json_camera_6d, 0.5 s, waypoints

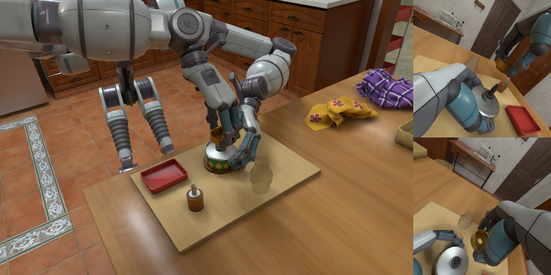R 35 -14 738, 7 81 58, 46 49 -74, 46, tips 22 24 153, 34 91 154, 9 91 154. L 46 41 852, -70 70 -11, -55 -44 71, 84, tips 22 -7 153, 30 -111 155, 6 -111 154. Base. Camera 1388, -7 -82 -57
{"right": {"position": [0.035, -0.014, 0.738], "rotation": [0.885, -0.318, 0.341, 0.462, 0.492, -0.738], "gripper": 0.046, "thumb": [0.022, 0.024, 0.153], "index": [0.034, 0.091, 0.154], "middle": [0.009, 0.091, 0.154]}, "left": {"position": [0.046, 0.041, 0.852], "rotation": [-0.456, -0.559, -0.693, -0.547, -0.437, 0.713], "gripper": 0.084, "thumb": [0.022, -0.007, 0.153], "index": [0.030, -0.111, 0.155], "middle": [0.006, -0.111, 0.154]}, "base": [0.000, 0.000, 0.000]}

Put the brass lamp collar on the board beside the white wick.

{"right": {"position": [0.043, 0.077, 0.697], "rotation": [0.839, -0.360, 0.407, 0.540, 0.460, -0.705], "gripper": 0.031, "thumb": [0.023, 0.042, 0.150], "index": [0.033, 0.081, 0.153], "middle": [0.009, 0.082, 0.152]}, "left": {"position": [0.046, 0.042, 0.852], "rotation": [-0.456, -0.558, -0.693, -0.547, -0.439, 0.713], "gripper": 0.069, "thumb": [0.021, -0.024, 0.153], "index": [0.029, -0.100, 0.155], "middle": [0.006, -0.104, 0.154]}, "base": [0.000, 0.000, 0.000]}
